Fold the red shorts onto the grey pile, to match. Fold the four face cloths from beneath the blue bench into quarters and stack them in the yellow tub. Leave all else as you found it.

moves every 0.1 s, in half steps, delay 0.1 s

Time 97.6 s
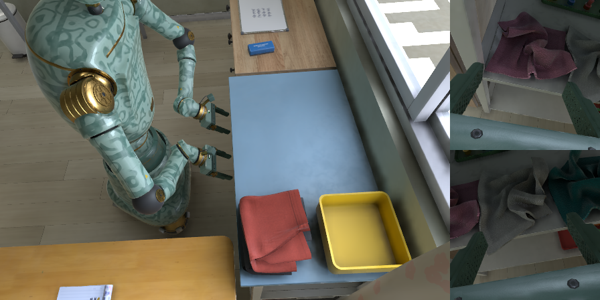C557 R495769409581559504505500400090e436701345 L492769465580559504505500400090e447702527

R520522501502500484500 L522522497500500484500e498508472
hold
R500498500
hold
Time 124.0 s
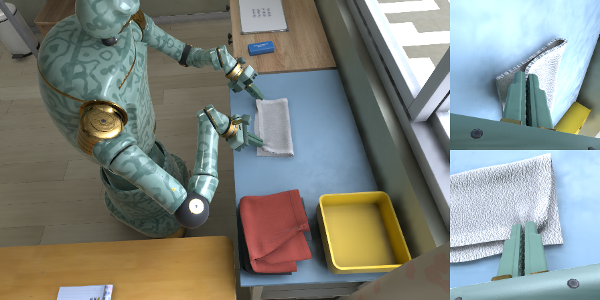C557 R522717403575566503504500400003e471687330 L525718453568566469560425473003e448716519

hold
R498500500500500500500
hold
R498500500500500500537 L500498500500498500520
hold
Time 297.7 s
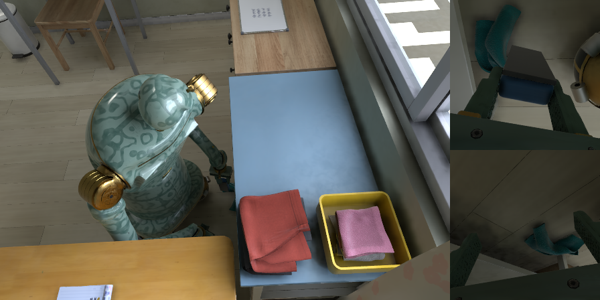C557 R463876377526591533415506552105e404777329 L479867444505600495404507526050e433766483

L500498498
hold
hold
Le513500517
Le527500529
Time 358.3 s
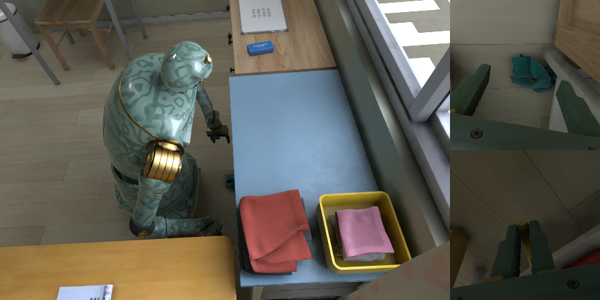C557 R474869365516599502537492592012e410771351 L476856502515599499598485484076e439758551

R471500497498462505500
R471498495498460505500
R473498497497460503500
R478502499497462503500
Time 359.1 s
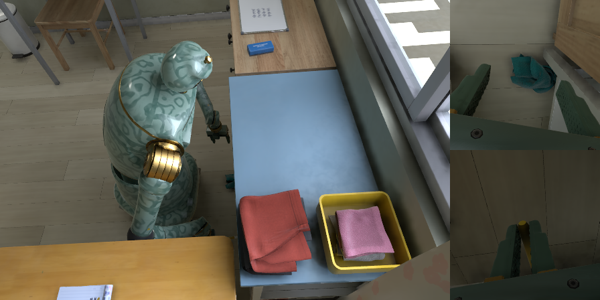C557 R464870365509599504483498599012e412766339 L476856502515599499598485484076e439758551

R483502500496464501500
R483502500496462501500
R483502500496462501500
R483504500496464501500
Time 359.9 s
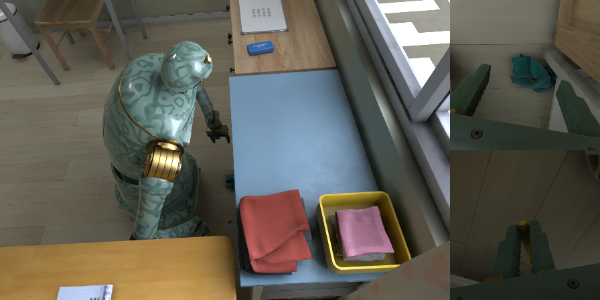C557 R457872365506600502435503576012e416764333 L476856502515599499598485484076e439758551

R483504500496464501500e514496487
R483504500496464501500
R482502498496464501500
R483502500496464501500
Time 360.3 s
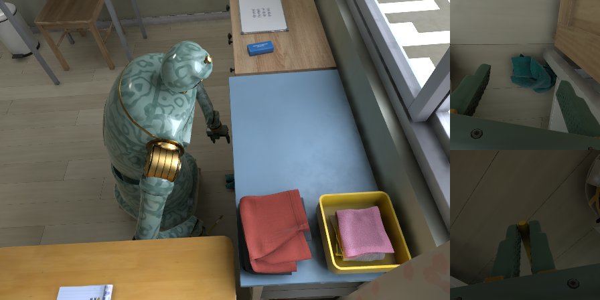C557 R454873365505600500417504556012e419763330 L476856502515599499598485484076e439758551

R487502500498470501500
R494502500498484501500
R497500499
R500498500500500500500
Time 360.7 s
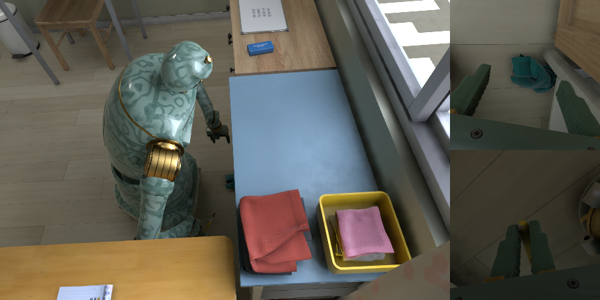C557 R451873365504600499409504541012e420763329 L476856502515599499598485484076e439758551

hold
B501501503
B503506512
B507513526
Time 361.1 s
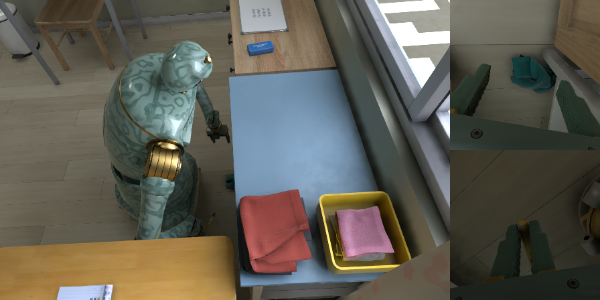C557 R452873366504600499409504541012e420763329 L476856503515599500598485484076e439758551

B511520542
B514527555
B516532565
B517535571
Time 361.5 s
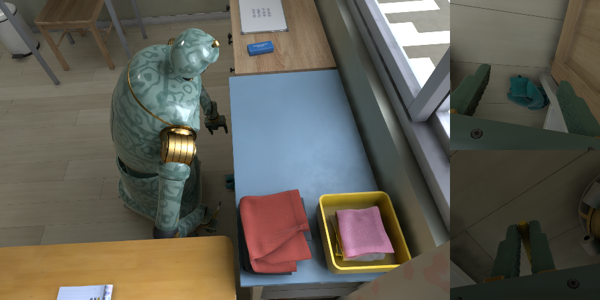C557 R466873383505600500404504529012e436763340 L472856522515599502599485497076e430758563

B518537575
B518537575
B517536572
B515532565
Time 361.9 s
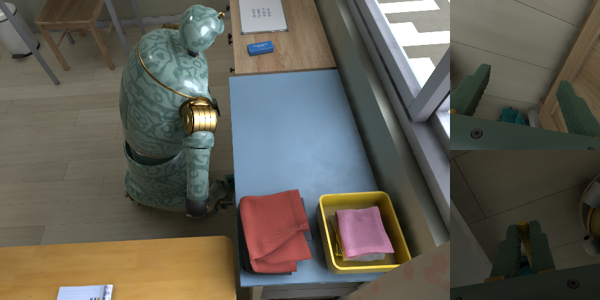C557 R483873415504600500400504507012e463763366 L460856552515599505597485518076e410758583

B513527556
B511521544
B508515530
B504507515
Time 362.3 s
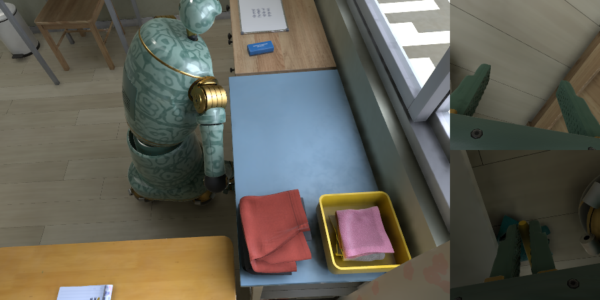C557 R491873439504600501400504492012e479763390 L447856571514599507593485533076e392758595

hold
hold
hold
hold
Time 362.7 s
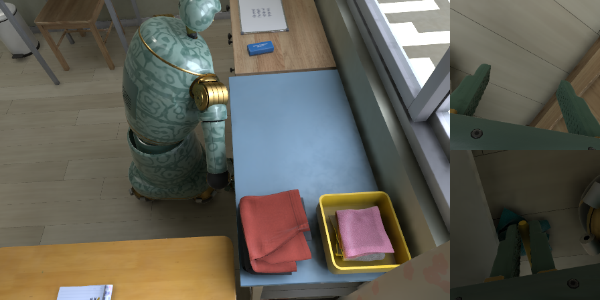C557 R491873441504600501401504491012e482763394 L445856572514599507593485534076e388758597

hold
E494502
E473509
E443519
E416528
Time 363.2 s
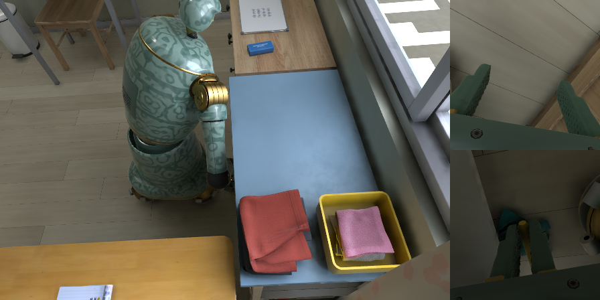C557 R491873441504600501401504491012e482763394 L445856572514599507593485534076e388758597

E407531
E422526
hold
hold
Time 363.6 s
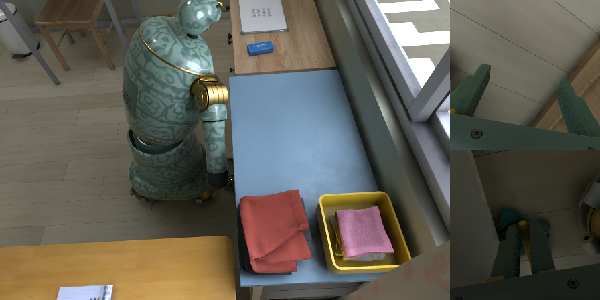C557 R491873441504600501401504491012e482763394 L445856572514599507593485534076e388758597

hold
hold
hold
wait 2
R497506480498504499500 L514508477494502500485
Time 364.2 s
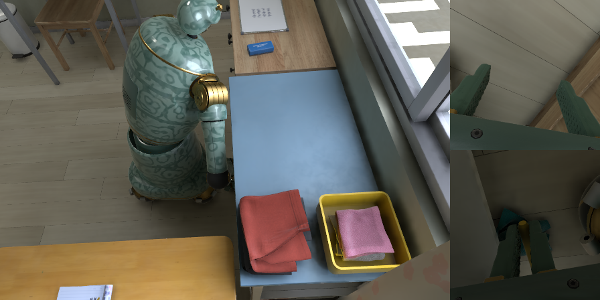C557 R491873441504600501401504491012e482763394 L445856572514599507593485534076e388758597

R495514460494508500500 L531516456489506499500
R494516450494508500500 L540520443487506499500
R495514452494508500500 L541518445487506499500
R495514452491508498500 L540518443485506500500
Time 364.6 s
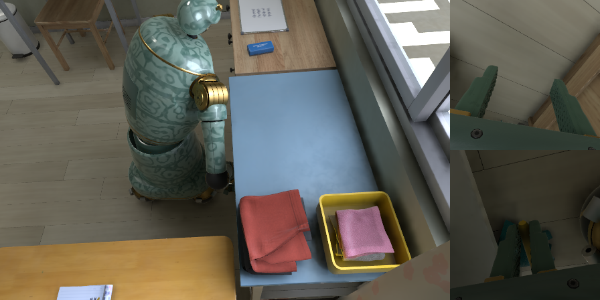C557 R490875435504600498400504495012e481762393 L451859565514599501594486532061e392763594

R495516452491510498500 L540518443485506500500
R495516452493510498500 L541518445485506500500
R493514452494508500500 L539516446485506500500
R492514450492508500500 L539516446485506500500
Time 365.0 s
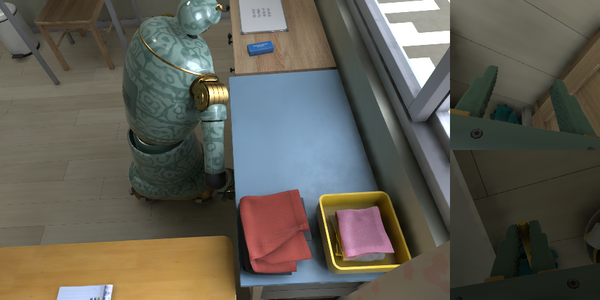C557 R489879425505600492400505501012e479762393 L459863554514599490595490529061e400769589

R495516452492508500500 L538518444485508500500
R495532466491508498500 L542518443487508499500
R497548482491508498500 L542518441485506500500
R495556491491508498500 L543518438485506500500
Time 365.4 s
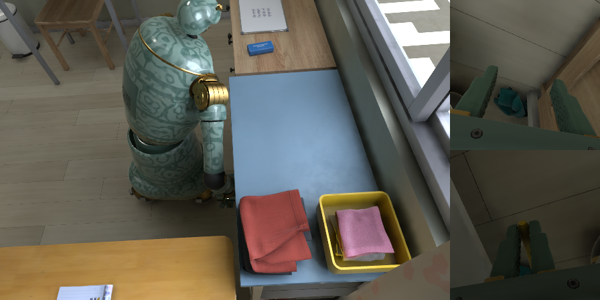C557 R488883415505599486400505507012e478763394 L467867542513597480597493525061e409774583

R497556490492506500500 L543520438485508500500
R497556490490506501500 L543518438485508498500
R498552492489506499500 L540518443485506500500
R496532495 L526510466
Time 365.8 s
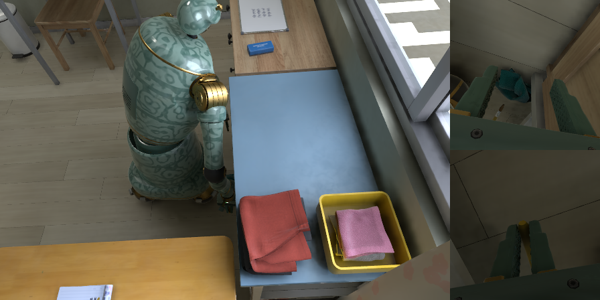C557 R488896413504598480401506512012e477772407 L476872529512594469598495521061e420778576

L511502487496502499500
hold
L498498501500500500500
hold
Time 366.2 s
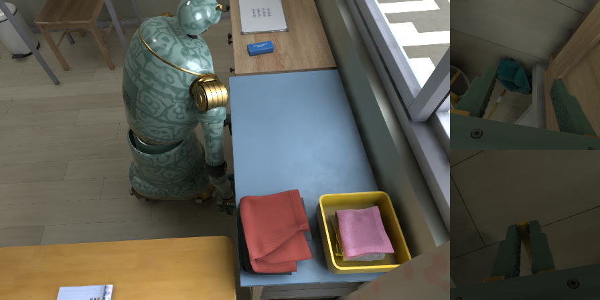C557 R487900412504597477401507513012e478775414 L480873525511593464598496519061e424779573

hold
R504510499 L500500500
R510520499502496499500
R513524501
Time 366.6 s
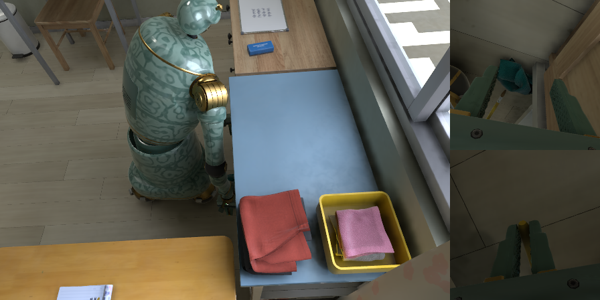C557 R487901412504597477401507513012e478776415 L479873525511593465598496519061e424779573

R511520501502496499500
R508512506498498501500
R505504511496498501500
R502500514494500502500
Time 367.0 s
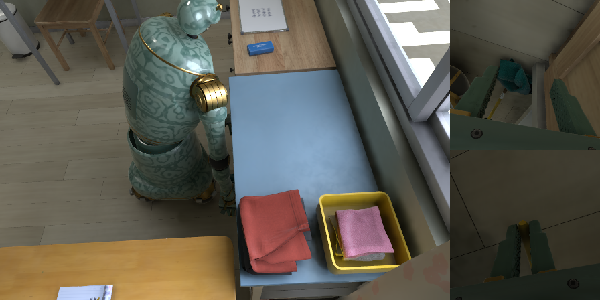C557 R489905413505597478401507510012e481779426 L480873525511593465598496520061e424779573

R502498514494500500500
R503500518
R501502520500500500500
R502502522
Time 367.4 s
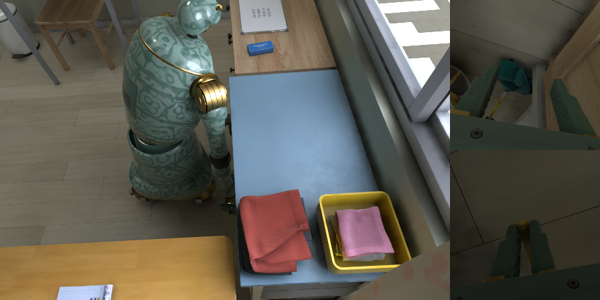C557 R490905416504597474401507510012e481780429 L480873525511593465598496520061e424779573

R502502522502500499500
R504502524
R504502524502500499500
R503500526
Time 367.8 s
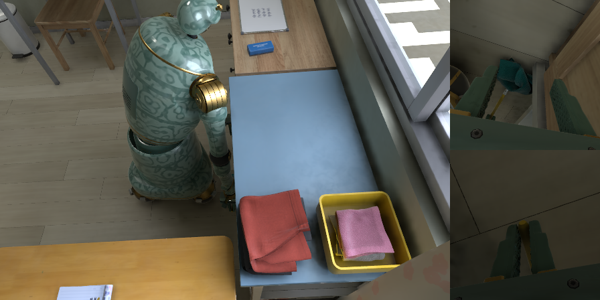C557 R490906420504597476401507510012e482781431 L480873525511593465598496520061e424779573

R503500526502500499500
R503500526
R504500528
R504500528
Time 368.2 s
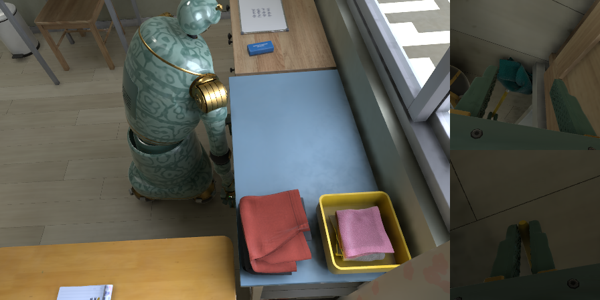C557 R491906426505597477401507510012e482781433 L480873525511593465598496520061e424779573

R503500526
R502500516
hold
hold
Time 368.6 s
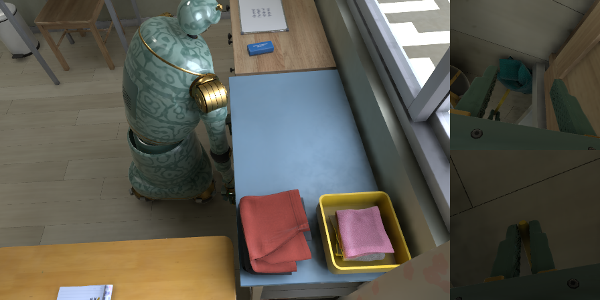C557 R492906431504597477401507510012e482781436 L480873525511593465598496520061e424779573

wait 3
R500500508
R500500516500502500500
R500498521500504500500
R499498519
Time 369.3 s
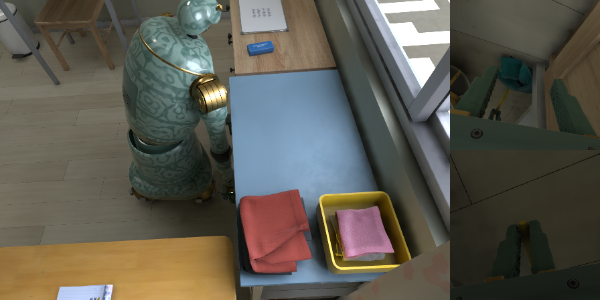C557 R492906432504597477401507510012e482781437 L480873525511593465598496520061e424779573

R501500518500502500500
R501500518500502500500
R501498520500504500500
R502496522
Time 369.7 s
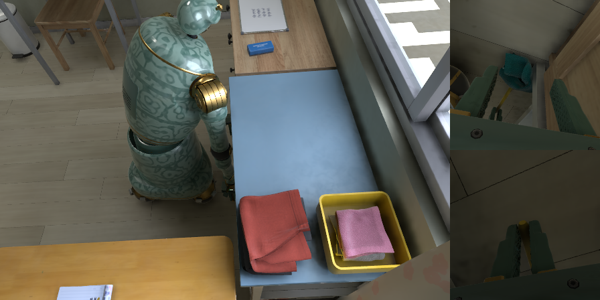C557 R492906436504597477401507512012e482782439 L480873525511593465598496520061e424779573

R502496522498504501500
R502498522
R504498522498502499500
R501496520498502499500
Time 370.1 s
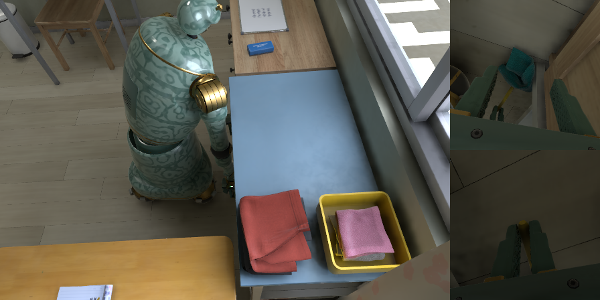C557 R492906441503597475401506515012e483782441 L480873525511593465598496520061e424779573

R500498515
hold
R502500499502502499500
hold
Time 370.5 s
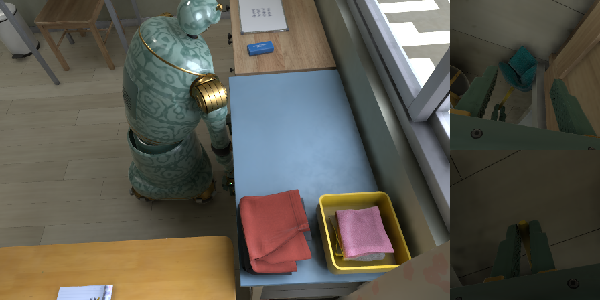C557 R492906443503597474401507515012e483782444 L480873525511593465598496520061e424779573

hold
hold
hold
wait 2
R500502500508500498500
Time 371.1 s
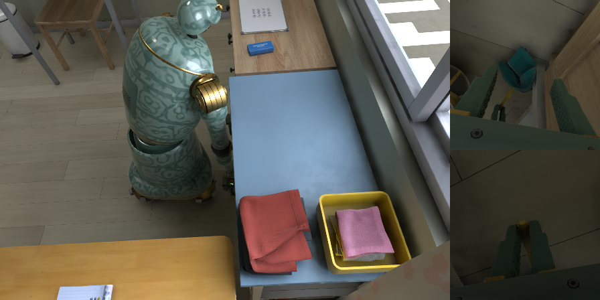C557 R493906443503597475402507516012e483782444 L480873525511593465598496520061e424779573

R500506500513500496500
R500508500518500497500
R498508501518500497500
R500506500518500497500
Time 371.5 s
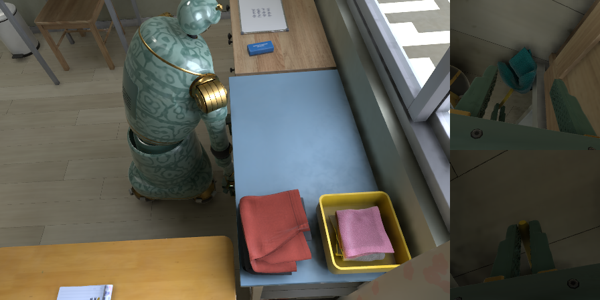C557 R493907443504598483402507516012e482782441 L480873525511593465598496520061e424779573

R501504502517500495500
R501502504517500495500
R501502502517500495500
R501500502518502497500
